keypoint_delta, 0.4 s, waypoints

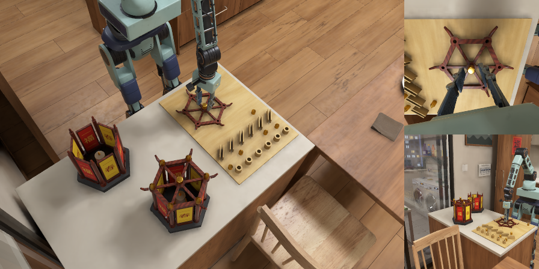R 60 1135 852, 0 100 0, -83 0 56, 40. Base. Camera 1190, 4 85 52, 100 -4 0

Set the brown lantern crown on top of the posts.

R500508499502499500501499500 B500500500
